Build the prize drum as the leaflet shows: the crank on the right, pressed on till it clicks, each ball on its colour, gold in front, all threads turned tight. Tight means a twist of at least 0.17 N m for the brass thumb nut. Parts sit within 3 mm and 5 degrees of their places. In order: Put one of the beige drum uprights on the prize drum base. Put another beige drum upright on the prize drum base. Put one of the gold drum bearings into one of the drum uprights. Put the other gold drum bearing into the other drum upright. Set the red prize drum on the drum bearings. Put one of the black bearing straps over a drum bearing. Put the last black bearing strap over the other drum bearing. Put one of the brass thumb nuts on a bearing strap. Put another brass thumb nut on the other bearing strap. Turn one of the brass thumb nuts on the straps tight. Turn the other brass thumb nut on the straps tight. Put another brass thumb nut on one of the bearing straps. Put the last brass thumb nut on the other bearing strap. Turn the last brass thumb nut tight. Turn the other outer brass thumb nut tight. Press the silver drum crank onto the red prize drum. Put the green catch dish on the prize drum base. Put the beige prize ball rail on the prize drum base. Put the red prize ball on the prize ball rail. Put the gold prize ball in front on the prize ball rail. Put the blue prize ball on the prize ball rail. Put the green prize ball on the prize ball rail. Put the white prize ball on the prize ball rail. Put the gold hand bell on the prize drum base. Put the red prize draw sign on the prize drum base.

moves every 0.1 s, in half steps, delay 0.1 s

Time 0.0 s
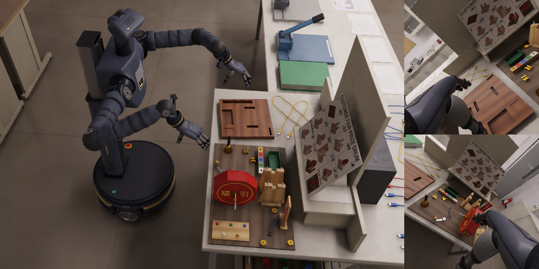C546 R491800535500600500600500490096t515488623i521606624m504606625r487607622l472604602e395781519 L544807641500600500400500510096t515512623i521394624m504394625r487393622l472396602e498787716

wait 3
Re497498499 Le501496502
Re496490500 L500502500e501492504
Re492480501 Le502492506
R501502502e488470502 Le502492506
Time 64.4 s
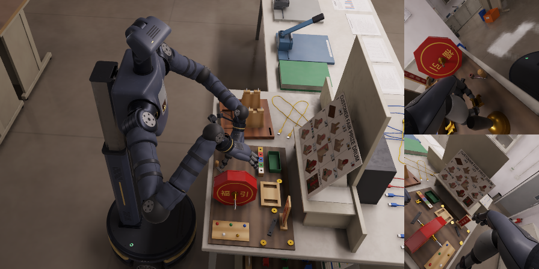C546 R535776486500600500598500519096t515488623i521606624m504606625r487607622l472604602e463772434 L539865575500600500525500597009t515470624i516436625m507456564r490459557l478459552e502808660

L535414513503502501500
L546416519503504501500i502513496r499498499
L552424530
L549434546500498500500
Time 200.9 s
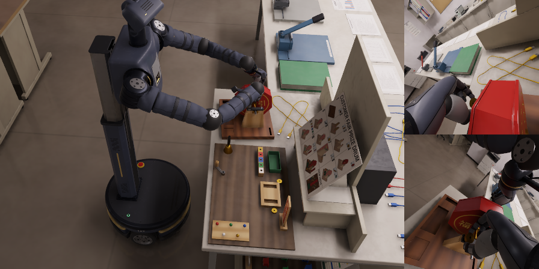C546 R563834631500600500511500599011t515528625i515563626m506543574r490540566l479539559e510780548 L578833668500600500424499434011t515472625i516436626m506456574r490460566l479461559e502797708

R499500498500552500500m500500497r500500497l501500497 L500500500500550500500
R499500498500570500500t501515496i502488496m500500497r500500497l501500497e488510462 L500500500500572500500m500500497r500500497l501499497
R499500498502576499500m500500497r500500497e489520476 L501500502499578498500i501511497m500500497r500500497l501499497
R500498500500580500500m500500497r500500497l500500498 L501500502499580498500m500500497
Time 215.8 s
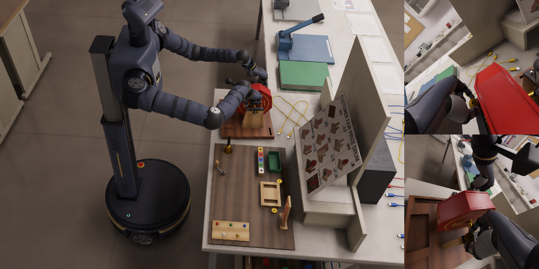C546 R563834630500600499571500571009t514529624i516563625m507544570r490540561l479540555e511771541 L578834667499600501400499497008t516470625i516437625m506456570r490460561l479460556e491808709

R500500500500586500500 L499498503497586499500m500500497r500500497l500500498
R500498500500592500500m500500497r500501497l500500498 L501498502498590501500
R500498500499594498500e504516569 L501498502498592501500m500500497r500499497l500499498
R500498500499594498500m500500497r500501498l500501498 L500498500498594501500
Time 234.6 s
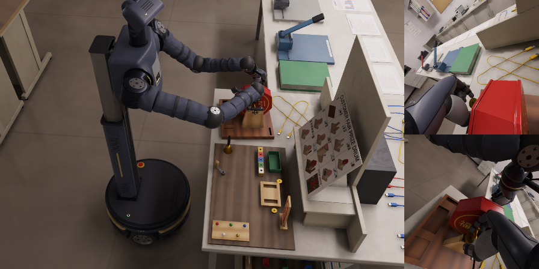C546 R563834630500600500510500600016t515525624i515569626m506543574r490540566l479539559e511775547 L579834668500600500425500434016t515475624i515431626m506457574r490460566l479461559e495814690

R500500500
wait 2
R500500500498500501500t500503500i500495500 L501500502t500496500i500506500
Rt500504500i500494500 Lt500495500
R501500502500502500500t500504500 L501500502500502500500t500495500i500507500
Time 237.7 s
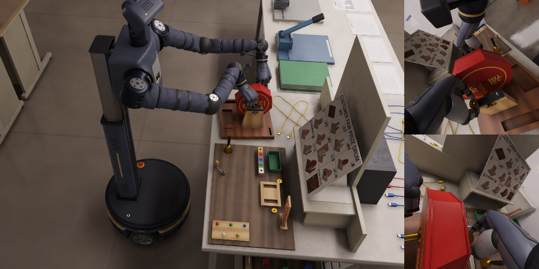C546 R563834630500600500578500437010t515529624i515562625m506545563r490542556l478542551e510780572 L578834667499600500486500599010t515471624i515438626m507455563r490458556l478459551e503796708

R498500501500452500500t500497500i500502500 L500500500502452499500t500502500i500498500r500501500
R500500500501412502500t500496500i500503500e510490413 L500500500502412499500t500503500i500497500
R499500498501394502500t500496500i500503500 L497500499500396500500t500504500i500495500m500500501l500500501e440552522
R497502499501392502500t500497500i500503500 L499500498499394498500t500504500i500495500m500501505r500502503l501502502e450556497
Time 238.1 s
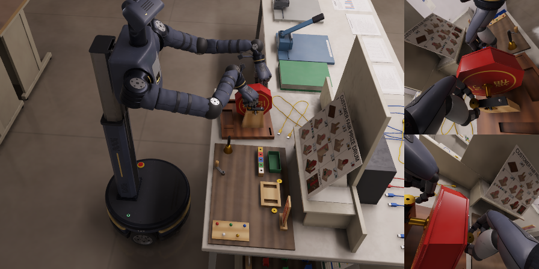C546 R563834630500600499595500468014t515526624i515565626m506545563r490542556l478542551e511779562 L578834668499600501452499588014t515474624i515435626m507455563r490459556l478459551e496800712

R498502501501392502500t500499500 L502500499500392500500t500501500m500502507r500501506l501502505
R501502502503394501500t500501500e497474435 L502500499500392500500t500499500i500499500m500502507r500501505l500501503
R501502502503406501500t500501500 L500502500502406499500m499500506l500500502
R502500499503422501500e499480475 L500502500502422499500m499499504r500500502l500500503
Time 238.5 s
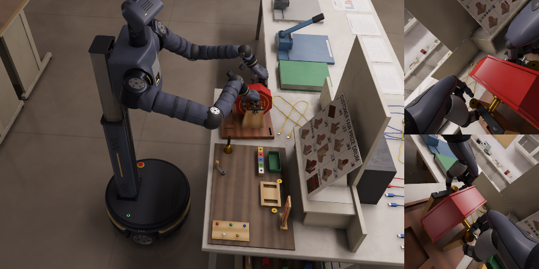C546 R563834630500600499588501547018t515524624i515567626m506545563r490542556l478542551e511774545 L578834667499600500403499525018t515476624i515430626m507457569r490460561l479461555e488810710

R502500499503430501500 L501500502502430499500m500500502r500500502l500500503
R502498499502432499500i500501500m500499504r500500503l500499502 L500502500501432502500m500500502r500500502
R500498500502432499500m500498507r500499504l500498505 L499500498501432502500r500500502l501500502
R500500500501432502500m500499509r500497504l500499504 L499500498503432501500m500499501r500500502
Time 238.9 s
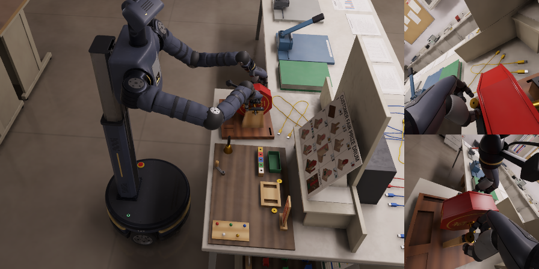C546 R563834630500600499549501587017t515524624i515568626m506544564r490542557l478541552e511772542 L579834668500600499405500470017t515475624i515430626m506457573r490460564l478461558e490814700

R499500503501440502500m500500504r500499505 L499502498503440501500r500500502
R499500503502466499500m500500502l500500502 L497502499501466502500l500500501
Rm500500502r500500504
R498498501500498500500r500500502
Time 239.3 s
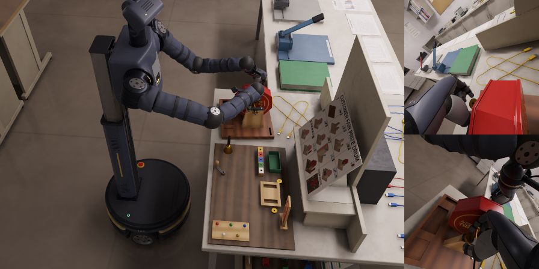C546 R563834630500600500511500599017t515524624i515569626m506543571r490541563l478540556e511776548 L579834668501600499424500435017t515475624i515430626m506456574r490460566l479461559e494815690

Rm500500502r500500502l501500502 L500500500503500501500
Rm500501502
Rr500500501
Rl500499501
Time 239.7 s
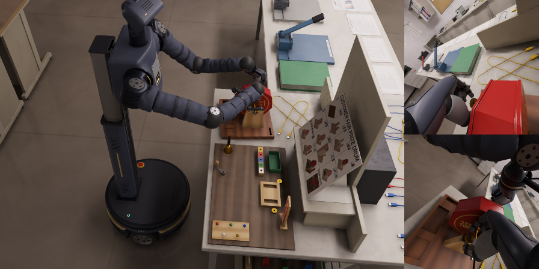C546 R563834630500600500510500599017t515524624i515569626m507543573r490540565l479540558e511776548 L579834668500600500425500434017t515475624i515430626m506456574r490460566l479461560e494815689

Rt500502500i500497500 Lt500498500i500503500
Rt500505500i500494500 Lt500495500i500506500
R500500500i500494500 L501500497i500506500
R500500500499502498500t499505500i500494500 L501500497498502501500t500495500i500506500
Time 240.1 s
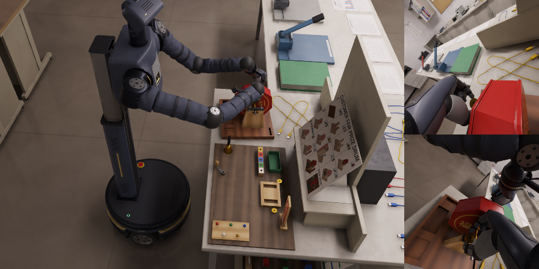C546 R563834630500600500510500599013t516527624i515565626m507544574r490540566l478539559e511776548 L579834668500600501425500434013t515473625i515434626m506456574r490460566l479461560e494815689

Rt499500500i500497500 Lt500499500i500503500
Rt500506499i501494498m500500499 Lt501495499i501507498m500500499r500500499l500500499
R502502499500502500500t501511497i502489496m500500497r500500497l501501498 L500500500500502500500t501490497i502511496m500500497r500500497l500500497
R502502499498522501500t501514496i502487495 L500500500500522500500t501487496i502514495l501500497
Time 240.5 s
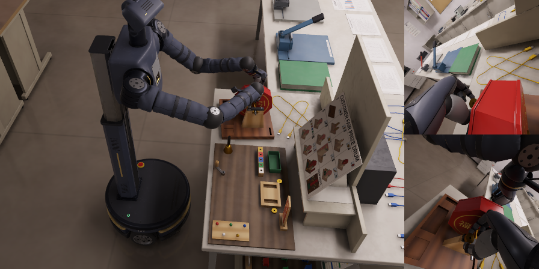C546 R563834630500600500511500599011t515527625i515562626m507544574r490540566l478539559e511776547 L579834668500600500424500435010t516472625i515437626m506456574r490460566l478461559e494815689

R501500497498550501500i502488496m500500497r500500497l501501497 L499500498500550500500t500487496m500500497r500500497
R499500498500566500500t501513496m500500497r500500497 L497500499500566500500t500486496m500500497r500500497l501499498
R499500498502568499500m500500497l500500498 L498498501499568498500m500500497l501500498
R500500500502568499500m500500497r500500497l500500498 L498500501497566499500i502513496m500500497r500500497l500500498
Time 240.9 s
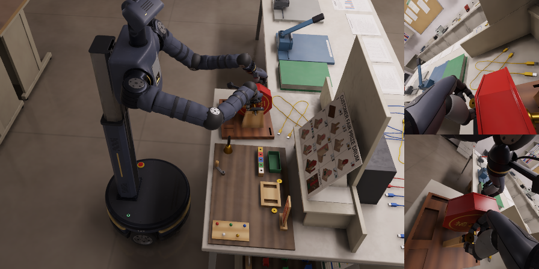C546 R563834630500600499547501588009t515529624i516562625m507544570r490540562l479540556e511773543 L579834667499600500405500468009t516471624i515437625m507456570r490460562l479460556e491815696

R500500500500570500500 L500498500498570501500m500500497r500500497l500500498
R499500498500576500500t502512497m500500497r500500497l500501498 L498498501500578500500
R500500500500584500500 L498500501500584500500m500500497r500499498l500499498
R500500500499590498500m500500497r500501498l500501498 L498500501498588501500
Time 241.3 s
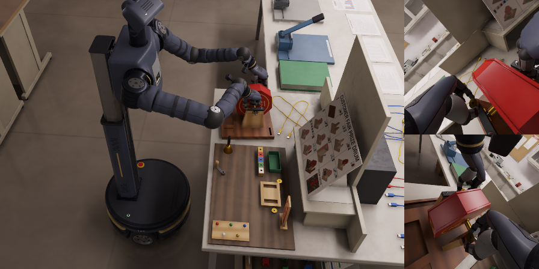C546 R563834630500600500586500550009t515529624i516562625m507544566r490540559l479541554e511771543 L578834667499600501403499523009t515471624i515437625m507456566r490460559l479460553e488812707

R498500501499594498500 L498498501498592501500m500500497r500499498l500499498
R498500501500596500500t503513497m500501498r499501499l500501498e503514578 L500498500497594499500
R499500498498596501500 L500498500497594499500
R499500498498594501500m500501498r500501499 L500498500498594501500m500499499r499498499l500499499
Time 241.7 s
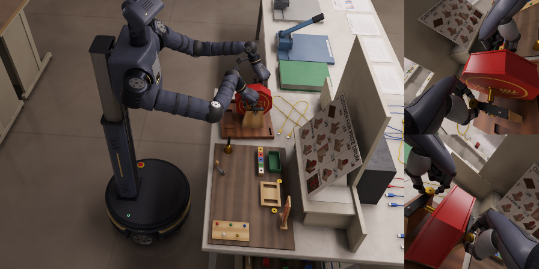C546 R563834630501600500598499482010t515528624i516562625m507545564r490541557l478542552e512776555 L578834667500600501440499580009t515471624i515437625m507456563r490459557l478459551e492804712

R497500499498586501500 L500498500498586501500
R497500499498552501500e493502556 L499498498498552501500
Rr499501499
hold
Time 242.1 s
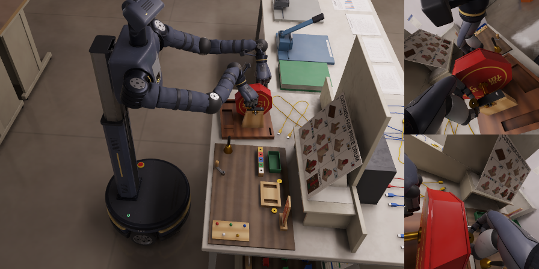C546 R563834630501600499578499437010t516528624i516562625m507545562r490542556l478542551e510778571 L578834667500600500485500599010t516471624i515437625m507455563r490457556l478458551e502797707

hold
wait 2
R496500501
hold
hold
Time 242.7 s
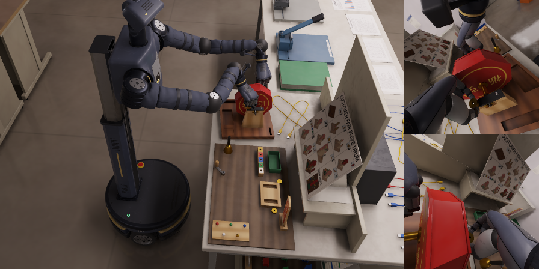C546 R563834630501600499578499437010t516529624i516562625m507545562r489543556l478542551e510778572 L578834667499600500485500599010t515471624i515437625m507455563r490457556l478458551e502797707

Rt501511497 L500498500500502500500t500488497
Rt501505499i501494499 Lt500494499i501506499
R498500501501494502500t500499500i500501500 L499498498500494500500t500501500i500499500
R498500501501454502500t500498500i500502500 L500498500502452499500t500501500i500498500
R500500500500410500500t500497500i500502500e511486409 L501500502502410499500t500502500i500497500
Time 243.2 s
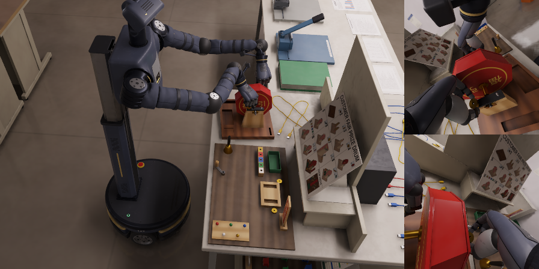C546 R563834630500600499582500443011t517528624i516564626m507545562r489543556l478542551e510778572 L578834667499600500479500598012t515473625i515436626m507455563r490457556l478458551e502797707

R499500498500392500500t500496500i500503500 L497500499500394500500t500503500i500496500e439546531
R499502498501390502500i500503500 L499500498500392500500
R500502500501392502500t500499500e497482416 L502502499500392500500m500500501r500500501l500500501
R498502501503392501500e496474431 L503500501500394500500i500499500m500501505r500500503l500502504
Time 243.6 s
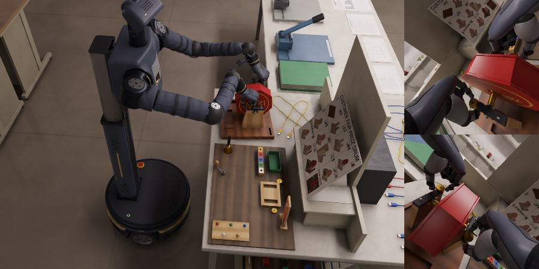C546 R563834630500600498598500519017t516524624i516567625m507545562r489543556l478542551e512775552 L578834667499600500415499553016t515475624i515432625m507455563r490457556l478458551e491805713

R499500503503406501500e499470456 L501500502500406500500m500501506r500501503l500501503
R500502500503422501500 L500502500502422499500m500500506r500502507l501501504
R500500500503432501500 L500502500502432499500m499500506
R500498500503434501500m500500501r500500501l500500501 L498502501503434501500m499500505r500500504l501502504
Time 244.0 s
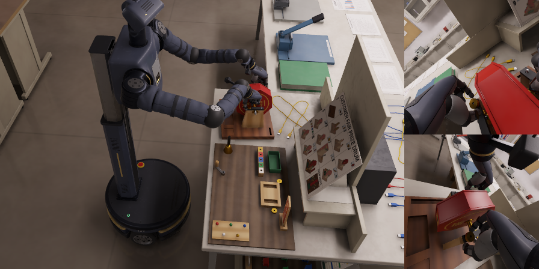C546 R562835630500600499565501576017t516525624i516568626m507545562r489543556l478542551e512769542 L579834668500600499401500490017t515475624i515431626m507456569r490459562l478459555e489812707

R500498500500434500500t499500500m500499505r500500503l501498503 L497500499501434502500m500501504r500500502
R500500500500434500500i499500500m500498507r500499504l500499502 L499502498501434502500m500500502r500500502l501501503
R500500500502438499500i499501500m500498507r501497504l501498505 L500502500501438504500
R500500500502460499500m499500506r500498505 L499502498503462503500l500500501
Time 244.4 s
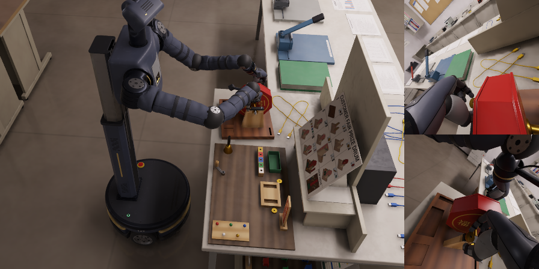C546 R563834630500600499522501598016t516525624i515568626m507543568r490542559l478541553e511773544 L579834668501600499418500443017t515476624i515431626m506457574r490460565l479461559e492814695

Rm500500502r500500504l500500503 L499502498503486501500
Rm500500502r500501503l500500502 L498500501
Rm500500502r500500502l500500502
Rt499504500i500495500m500500503r500499502l501499502 Lt500495500i500505500
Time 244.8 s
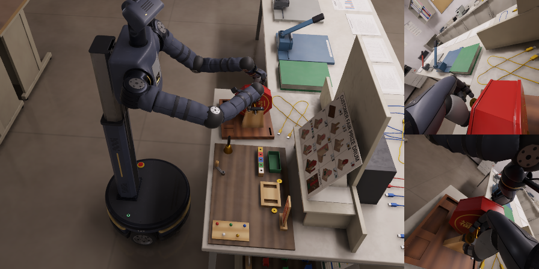C546 R562834630500600500510500599017t516525624i515569626m507543572r490541564l478540558e511775547 L578834668500600500425500434017t515476624i515431626m506456574r490460566l478461559e495814691

R501500502t499505500i500494500 L499500498
R503500503i500494500r500500501 Lt500495500i500506500
Rt500499500i501493500 L499500498500502500500t500499500i500502500
R501500502498502501500t500503499i500497499 Lt500495498i500506498
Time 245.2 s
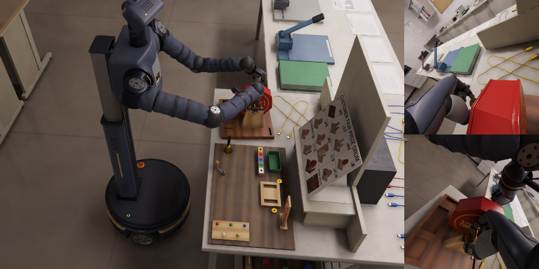C546 R563834630500600500510500599012t515526625i515564626m507543574r490540566l479539559e511775548 L578834668500600500425500434012t515472625i515435626m506456574r490460566l478461559e495814691

R500500500t500509498i501493498m500500499r500500499l500500499 Lt501490497i501511496m500500497r500500497l501499498
R499500498500506500500t501515496i502490496m500500497r500500497l500500497 L500500500500506500500t501487496i502514495
R501500497500530500500t501516496i502488496l501500497 L500500500500530500500i502513496m500500497r500500497l501499497
R501500497499554498500m500500497r500500497e502470470 L500498500500554500500m500500497r500500497
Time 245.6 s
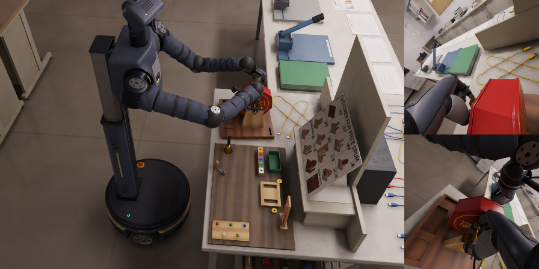C546 R563834630500600499516501599010t515528624i516562625m507543572r490540564l479539557e511775547 L579834668500600500421500438010t515471624i515436625m506456571r490459563l479460557e494814691

R500498500499564498500t500508498i500493498m500500497r500500497l501501498e500470470 L498498501498566501500m500500497l500500498
R500500500502568499500t501509498m500500497l500500498e497498480 L500500500498568501500m500500497r500500497l500500498
R499500498502570499500t502510498i501491498m500500497r500500497l500500498 L500500500500568500500
R499498498500574500500t502512497i501490497m500500497r500501497l500500498e500506506 L499498498500574500500t499489497m500500497r500499497l500499498
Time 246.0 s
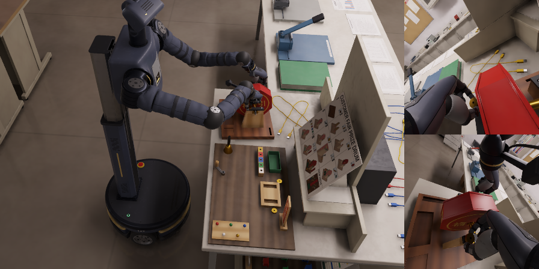C546 R563834630500600499565500576010t514528624i515563625m507543568r490540560l479539554e511771541 L578834668499600501401499490009t516470624i515437625m506456568r490460560l479460554e489813704

R501498497500580500500t503512497i502488497m500500497l500501498 L500498500498580501500
R500500500500586500500t502513497i502487496m500500497r500501498l500501498 L501498502496586501500m500500497r500499497l500499498
R500500500500592500500m500500497r500501498 L499498503497590499500
R498500501500594500500m500501498l500501499 L498498501497592499500m500499498r500499498l500499498
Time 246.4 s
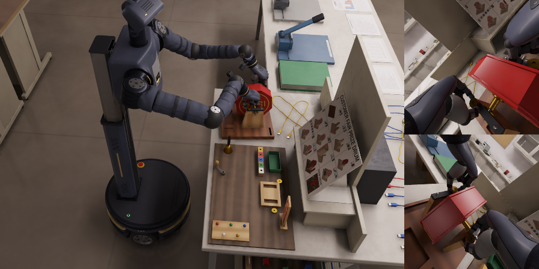C546 R563834630500600500598500521009t514529624i515562626m507543565r490541557l479540552e512775548 L578834667499600501414499552009t516470624i515437625m506456564r490459557l478459552e490806713

R497500499497594499500r500501499l500501499e502512580 L500498500498594501500
R499500498498596501500 L499498498498594501500
R497500499498596501500 L499498498498594501500
R496500500498576501500t503512497m500501499r499501499e491504580 L497496499497578499500
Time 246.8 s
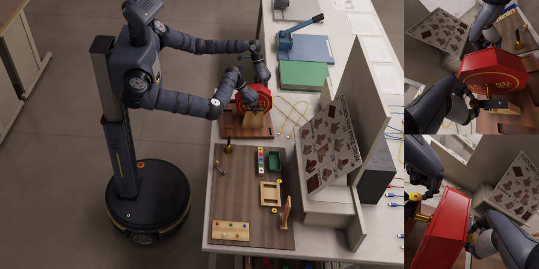C546 R563834630500600500591500460008t514530624i515562625m507544564r490542557l478541551e511778561 L578834667499600501460499592010t516470624i515437625m506455563r490458556l478458551e496800712

R494500500498538501500 L499496498497540499500
hold
hold
Lt498489497m500500499r500499500
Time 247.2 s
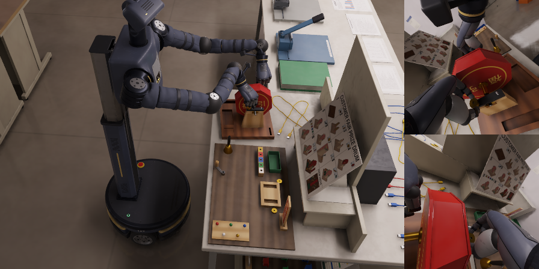C546 R563834630501600500578499438009t516530624i515562626m507545563r490543556l478541551e510778572 L578834667500600500486500599010t516471624i515437625m506455563r490458556l478458551e503796708

Rt501509497i502490497 Lt498491498i501509498
Rt500504499i500496499 Lt499497499i500504499m500500499
R497500499501496502500t500499500i500501500 L497498499500496500500t500501500i500499500m500500501r500501500
R497500499501460502500t500498500i500502500 L498498501501460502500t500502500i500498500
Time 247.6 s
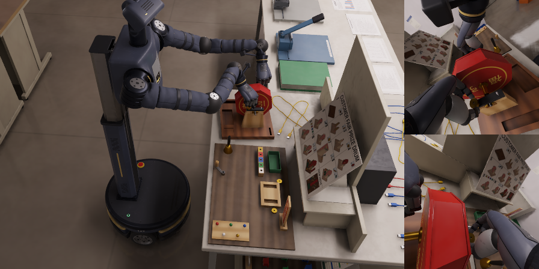C546 R563834630501600499578499438010t516530624i516564626m507545563r490543556l478541551e510778572 L578834667500600500485500599011t516472624i515437625m507455562r490457556l478458551e503796708

R499500498501418502500t500496500i500502500 L500500500503416501500t501502500i500497500
R497500499500398500500t500496500i500503500e509484403 L497500499502398499500e440544533
R497500499500396500500t499496500i499504500m500499505r500498503l501498502 L497498499499398498500
R500500500501396502500t499498500m499499506r500498506l501498505 L500500500500396500500t500501500i500498500m500502503r500502502l500501501
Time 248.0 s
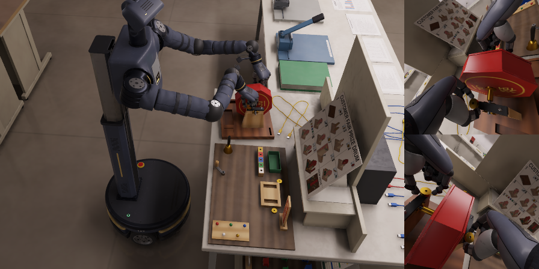C546 R563834630500600499600500493016t516526624i515567626m507545563r490542556l478541551e512776558 L578834667499600500431499573015t516474624i515434625m507455564r490458556l478458551e494802713

R501500502501392502500m499500506r500498506l501498505e497476429 L502502499500394500500t499501500m500500506r500501506l501502505
R500500500503400501500m499501504r500500503e500466449 L502502499500402500500m500500506
R501500497503418501500m500501503r500500502l500500502 L502500499502418499500i500499500m500500505r500500503l500501503
R502498499503430501500t500501500m500500502r500500502l500500502 L500500500502430499500m500501504r500500502l501501503
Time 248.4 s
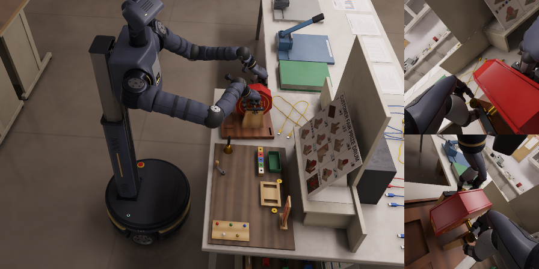C546 R562834630500600498577501563018t515524624i515570626m506545570r490540562l479539556e512771543 L579834668500600499400500507016t516475624i515432625m507456569r490459561l479460555e489809711

R501498502502434499500m500500502 L498502501501434502500m500501504r500500502
R501498502502434499500i500499500m500500502r500500502l500500502 L498502501501434502500m500500502l501501503
R500500500503434501500m500500502r500500502 L499502498503434501500m500500502r500500502l500500502
R500500500501434502500 L499502498503434503500r500500502
